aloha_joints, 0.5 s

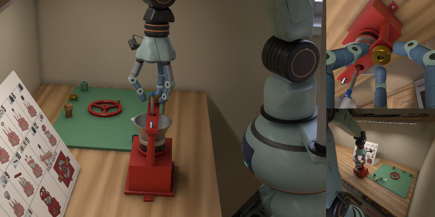R joints -25 1 116 5 52 -171, 340 194 204, -1 14 -99, -97 -22 -3, 39, tips 0 -27 146, 24 14 147, -24 14 147. Torso joints 269. Base. Camera 312 1267 692, 0 -90 -44, -100 -3 4
[-0.439, 0.024, 2.020, 0.092, 0.916, -2.990, 0.27, 0.000, -0.027, 0.146, 0.024, 0.014, 0.147, -0.024, 0.014, 0.147, 0.269, 0.000, 0.000, 0.000]

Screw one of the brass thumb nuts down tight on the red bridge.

[-0.472, 0.037, 2.007, 0.019, 0.931, -2.915, 0.20, 0.000, -0.022, 0.146, 0.019, 0.011, 0.147, -0.020, 0.012, 0.147, 0.269, 0.000, 0.000, 0.000]
